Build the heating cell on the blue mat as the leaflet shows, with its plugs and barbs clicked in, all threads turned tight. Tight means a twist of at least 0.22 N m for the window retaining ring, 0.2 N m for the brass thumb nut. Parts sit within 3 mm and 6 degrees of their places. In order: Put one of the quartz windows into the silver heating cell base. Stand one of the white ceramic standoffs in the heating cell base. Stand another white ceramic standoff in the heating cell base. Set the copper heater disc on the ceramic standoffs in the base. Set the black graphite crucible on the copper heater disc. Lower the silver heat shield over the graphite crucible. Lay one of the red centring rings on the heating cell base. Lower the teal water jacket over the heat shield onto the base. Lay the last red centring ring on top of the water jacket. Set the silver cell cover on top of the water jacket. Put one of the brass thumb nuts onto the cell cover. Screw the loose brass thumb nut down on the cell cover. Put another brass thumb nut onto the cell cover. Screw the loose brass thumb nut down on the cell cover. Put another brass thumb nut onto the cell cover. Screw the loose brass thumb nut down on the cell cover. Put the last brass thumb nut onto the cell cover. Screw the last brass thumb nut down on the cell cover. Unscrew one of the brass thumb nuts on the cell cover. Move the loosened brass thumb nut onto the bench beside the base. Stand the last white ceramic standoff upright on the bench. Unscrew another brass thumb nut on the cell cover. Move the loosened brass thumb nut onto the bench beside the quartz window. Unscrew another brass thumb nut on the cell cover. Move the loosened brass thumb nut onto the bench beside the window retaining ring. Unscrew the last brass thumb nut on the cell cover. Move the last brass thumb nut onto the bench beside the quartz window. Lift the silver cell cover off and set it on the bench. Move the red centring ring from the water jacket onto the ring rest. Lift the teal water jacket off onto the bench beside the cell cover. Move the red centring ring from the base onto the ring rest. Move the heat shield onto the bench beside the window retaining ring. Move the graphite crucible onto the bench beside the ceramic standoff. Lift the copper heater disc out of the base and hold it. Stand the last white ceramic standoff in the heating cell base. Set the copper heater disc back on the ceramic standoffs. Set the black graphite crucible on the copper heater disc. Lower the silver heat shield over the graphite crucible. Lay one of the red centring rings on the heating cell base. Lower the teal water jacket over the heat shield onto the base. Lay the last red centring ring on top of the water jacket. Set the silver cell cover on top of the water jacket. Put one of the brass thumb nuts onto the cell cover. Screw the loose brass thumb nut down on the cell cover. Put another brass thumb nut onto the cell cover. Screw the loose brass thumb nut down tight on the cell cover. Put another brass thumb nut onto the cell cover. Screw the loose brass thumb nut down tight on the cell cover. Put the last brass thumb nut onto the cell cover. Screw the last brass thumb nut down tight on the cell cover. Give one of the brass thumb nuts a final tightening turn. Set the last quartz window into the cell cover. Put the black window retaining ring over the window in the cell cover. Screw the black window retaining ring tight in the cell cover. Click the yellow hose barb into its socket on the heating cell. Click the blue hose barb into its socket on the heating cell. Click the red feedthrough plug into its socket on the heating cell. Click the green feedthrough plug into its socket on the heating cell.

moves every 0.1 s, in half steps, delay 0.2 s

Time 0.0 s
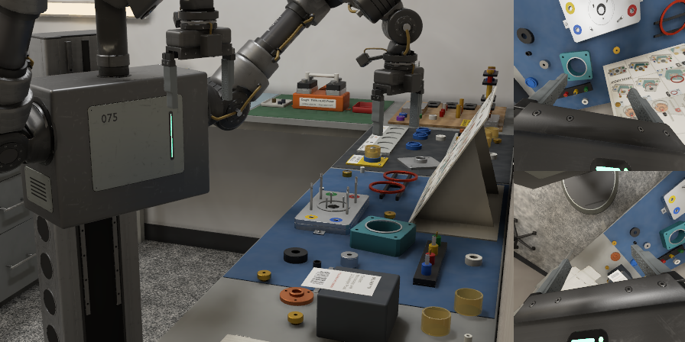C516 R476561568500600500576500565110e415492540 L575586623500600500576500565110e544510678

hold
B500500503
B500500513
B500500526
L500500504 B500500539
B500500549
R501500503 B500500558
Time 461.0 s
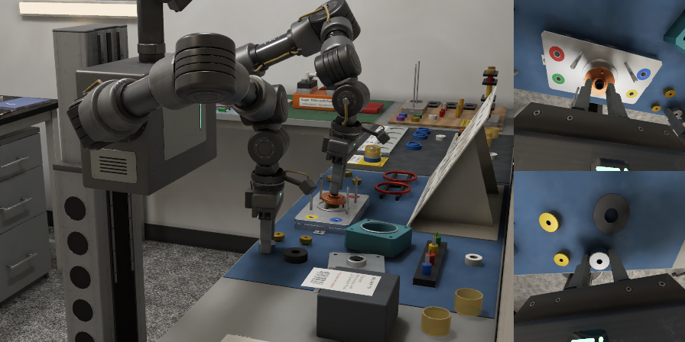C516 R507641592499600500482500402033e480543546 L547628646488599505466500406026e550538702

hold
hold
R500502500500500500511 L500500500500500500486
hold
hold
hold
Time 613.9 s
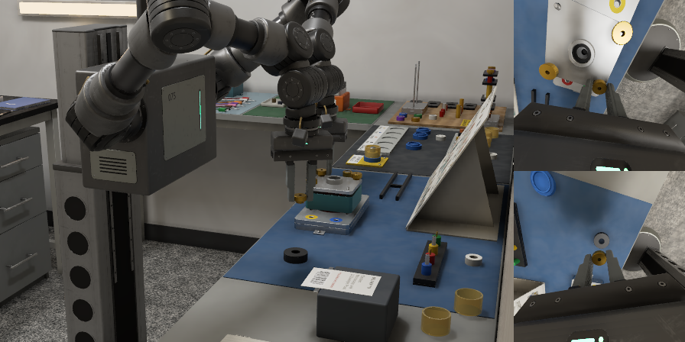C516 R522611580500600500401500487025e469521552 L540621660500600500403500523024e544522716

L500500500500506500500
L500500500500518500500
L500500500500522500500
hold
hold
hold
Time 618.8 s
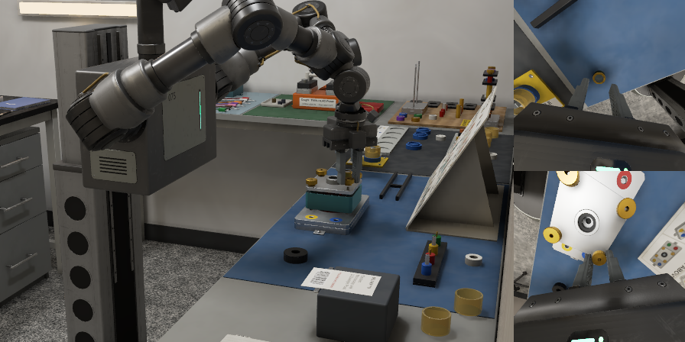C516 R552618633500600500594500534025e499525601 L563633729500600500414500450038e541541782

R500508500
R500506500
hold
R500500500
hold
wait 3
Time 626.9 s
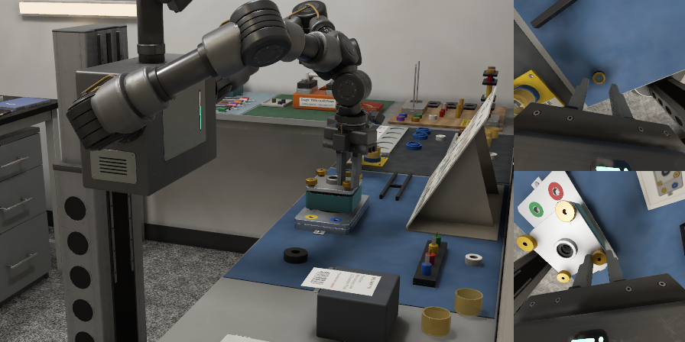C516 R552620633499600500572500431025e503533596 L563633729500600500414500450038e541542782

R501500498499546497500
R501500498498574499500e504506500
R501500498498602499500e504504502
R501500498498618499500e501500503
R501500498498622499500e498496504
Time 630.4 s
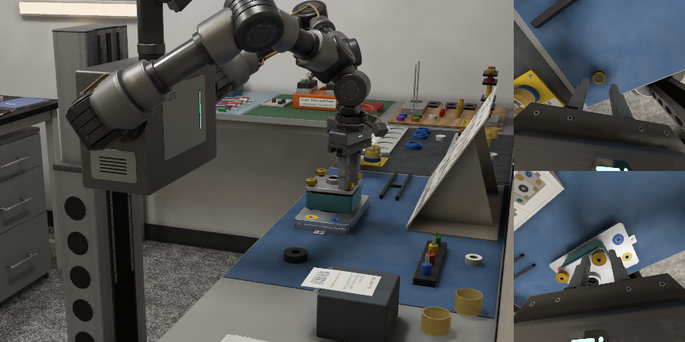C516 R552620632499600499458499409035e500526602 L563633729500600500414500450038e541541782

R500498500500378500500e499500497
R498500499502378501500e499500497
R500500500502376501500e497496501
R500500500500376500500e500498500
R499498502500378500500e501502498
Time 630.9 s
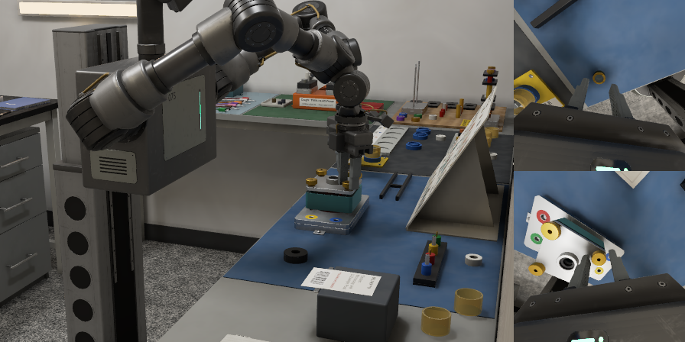C516 R552620632500600500563500422035e500526602 L563633729500600500414500450038e541542782

R500500500502380501500e501502498
R501500498502378501500e501500498
R500500500500378500500e499498502
R497500501500378500500e499500502
R498500499500384500487
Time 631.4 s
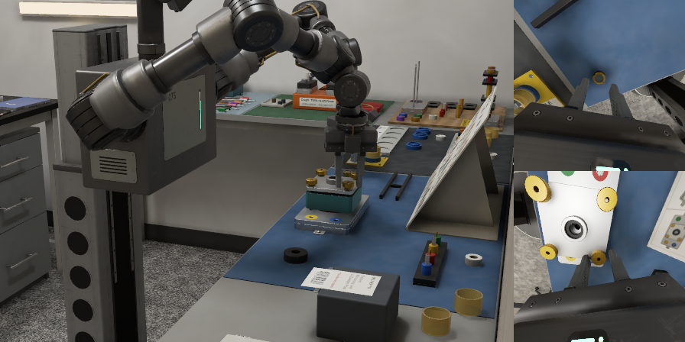C516 R552620632500600500598500522035e500526601 L563633729500600500414500450038e541541782

R500498500500424500500
R500498500500468500500
R500500500
hold
R501500498500500500500
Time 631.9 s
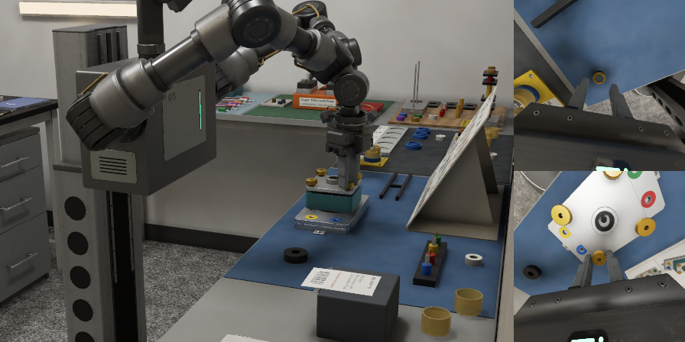C516 R552620633500600500570500572025e499524603 L563633729500600500414500450038e541542782

R501500498500500500495
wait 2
R501500498500550500500
R501500498500600500500
R501500498500620500500
R500500500498622499500
R500500500498622499500
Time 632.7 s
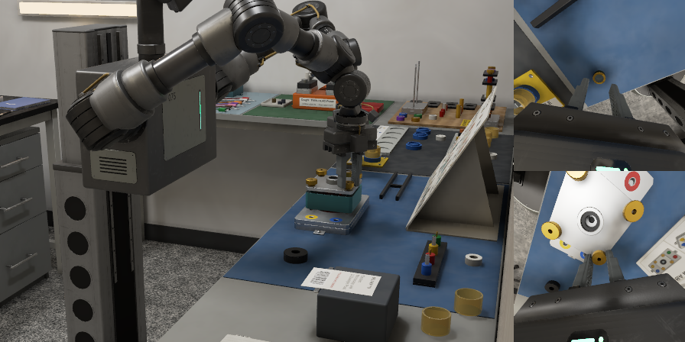C516 R552620632500600500597500522025e501528600 L563633729500600500414500450038e541542782

R500500500500622500500
R500500500501622498500
R502500501501624498500
R503500499498624499500e507516494
R503500499498624499500e503506499
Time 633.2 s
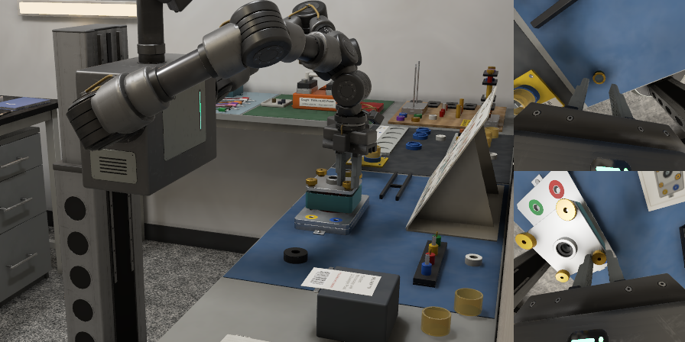C516 R552620632500600500563500423025e504535595 L563633729500600500414500450038e541542782

R503500499498622499500e501500503
R503500499498622499500e498496504
R503500497498624499500e498496504
R502500496498622499500e499500502
R502500496498622499500e499498502
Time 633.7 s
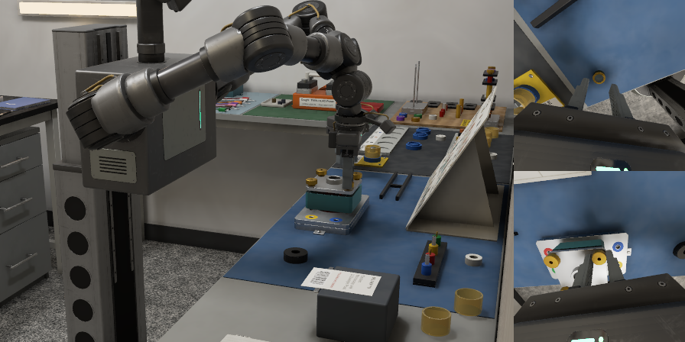C516 R552620633499600500458500409025e504536595 L563633729500600500414500450038e541541782

R502500496498622499500e501500503
R502500496498622499500e501500503
R502500496497624501500e500498504
R500500496497622501500e500496504
R500500496497622501500e501500503
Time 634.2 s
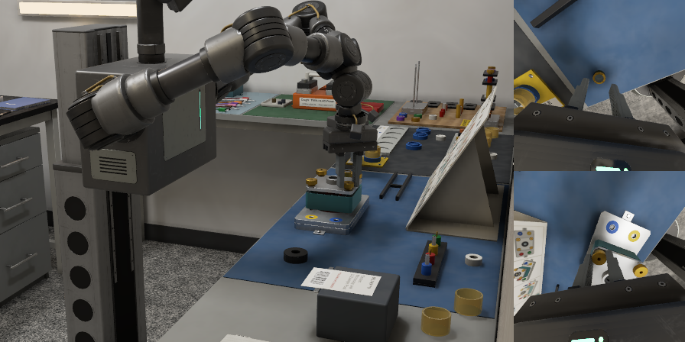C516 R552620633499600500400499498025e504536595 L563633729500600500414500450038e541541782

R500500496498624499500e499500502
R500500496498622499500e500502500
R499500497498622499500e500500500
R499502497500616500500
R499502497499576502500
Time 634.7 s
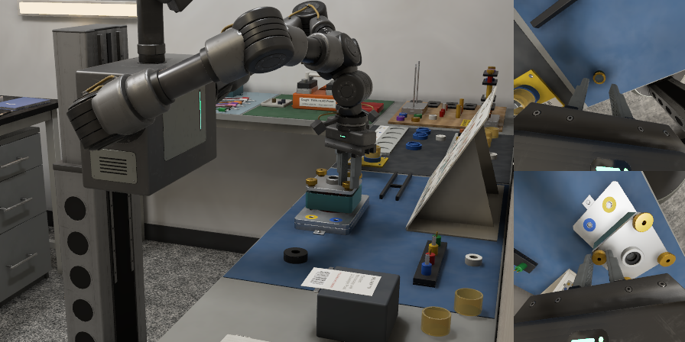C516 R552620633500600500454500589025e504536595 L563633729500600500414500450038e541541782

R499500497499532502510
R499500497500506500500
R499500497500488500500
R497500501500446500500e494482510
R499500502500402500500
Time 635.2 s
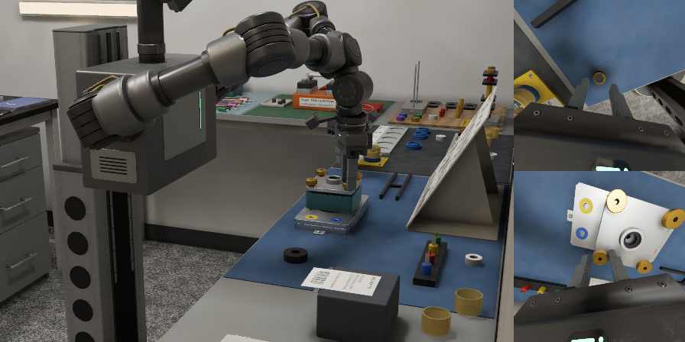C516 R552620632499600500485500599035e505538594 L563633729500600500414500450038e541541781

R499500502500382500500
R500500500500378500500
R499500497502378501500e486470518
R498500499502376501500
R500498500500376500500
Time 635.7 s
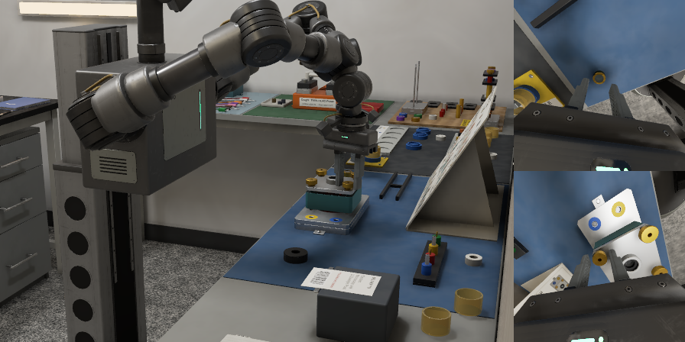C516 R552620632499600500409499540035e502531598 L563633729500600500414500450038e541542782

R500498500500378500500
R500500500500378500500e492484510
R500500500502378501500e497494501
R500500500502380501500e498498499
R500500500502376501500e498498499
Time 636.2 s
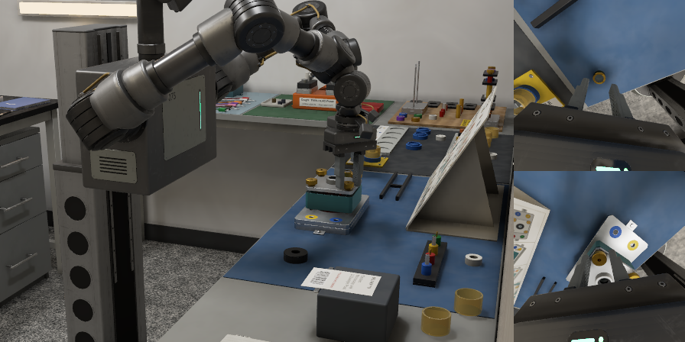C516 R552620632499600499424499435035e500526602 L563633729500600500414500450038e541541782

R500500500501376498500e498498499
R500500500501376498500e499500497
R498500499500376500500e502502496
R498498499500376500500e502500501
R500500500502378501500e500498500
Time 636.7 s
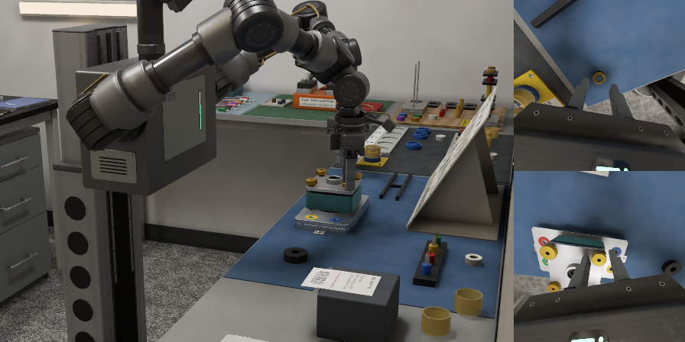C516 R552620632500600499526499403035e500526601 L563633729500600500414500450038e541541782

R500500500502378501500e500500500
R500500500500378500500e501502498
R500500500500378500500e499500502
R500500500500378500500e499498502
R500498500502378501500e500500500
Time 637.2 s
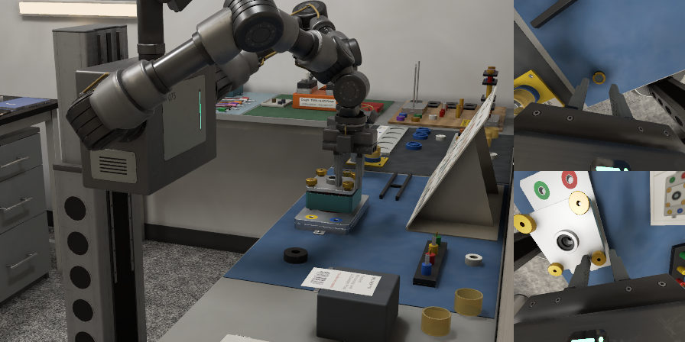C516 R552620632500600500598500480035e500526601 L563633729500600500414500450038e541542782

R500498500502378501500
R498500499500386500487
R498500499500426500500
R500500500500468500500
R499500497500492500500
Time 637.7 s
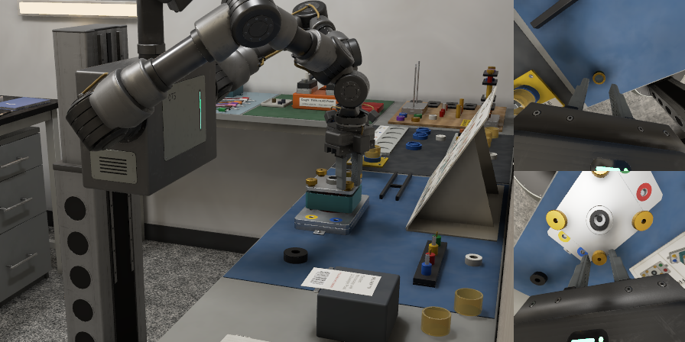C516 R552620633500600500571500570025e498524604 L563633729500600500414500450038e541542782

hold
R501500498500500500495
hold
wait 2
R501500498500550500500
R501500498500600500500
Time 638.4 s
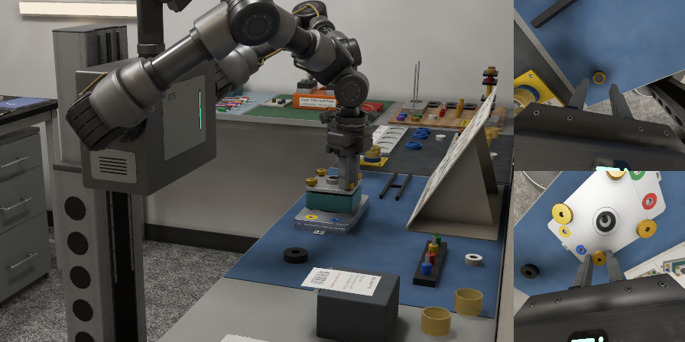C516 R552620633500600500568500573025e498524604 L563633729500600500414500450038e541542782

R501500498500624500500
R500500500498624499500
R500500500498622499500
R500500500500622500500
R500500500500624500500
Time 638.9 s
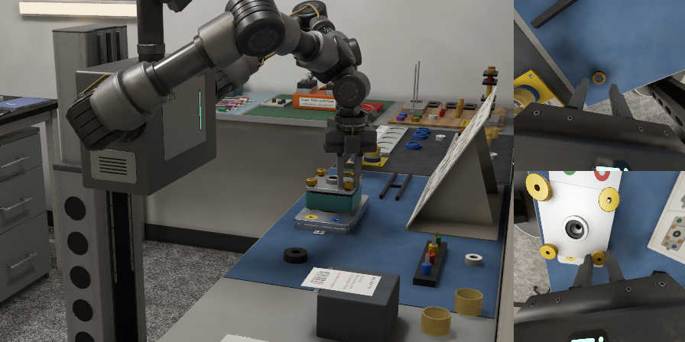C516 R552620632500600499598500481025e501529599 L563633729500600500414500450038e541542782

R501500498500622500500
R501500498498622499500
R503500499498622499500e507514494
R503500499499624497500e503506497
R503500499499622497500e500500500
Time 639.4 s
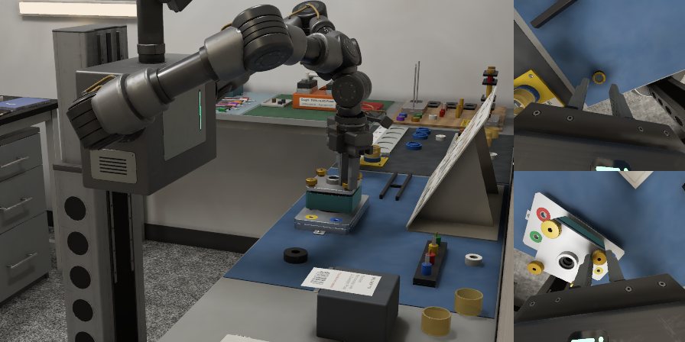C516 R552620633499600499525500403025e504536595 L563633729500600500414500450038e541541782

R501500498498622499500e498498504
R502500496498622499500e498498504
R502500496498622499500e499498502
R502500496498622499500e500496504
R502500496498624499500e500496504
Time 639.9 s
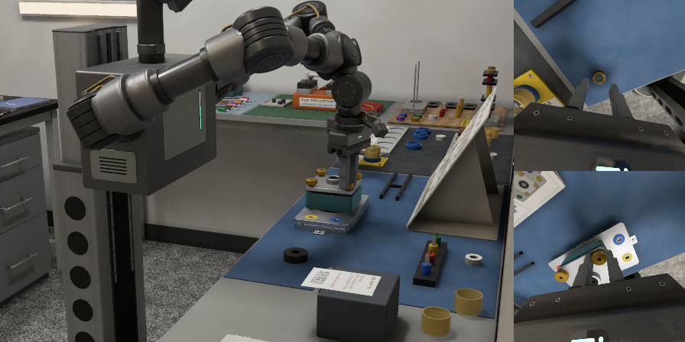C516 R552620633500600500425500434025e504536595 L563633729500600500414500450038e541542782

R502500496498622499500e501500503
R502500496497624501500e499500502
R500500496499624502500e499500502
R500500496498624499500e500500500
R500500496498624499500e500498500
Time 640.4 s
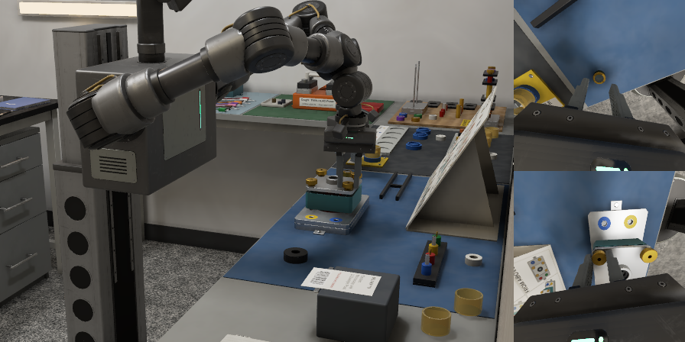C516 R552621633499600500408499539025e505536595 L563633729500600500414500450038e541541782

R499500497500622500500e501502498
R499500497500616500500e500500500
R499500497500576500500
R499500497500532500510
R499500497499506502500
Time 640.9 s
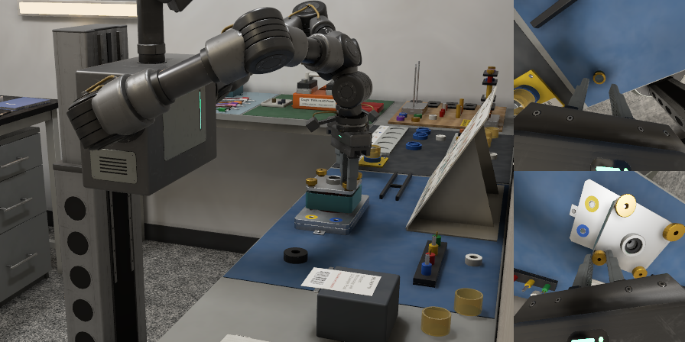C516 R552621633500600500482500598025e505536595 L563633729500600500414500450038e541541782

R499500497500488500500
R498500499500446500500
R498500499500404500500e489474515
R499500502500382500500
R499500502500376500500
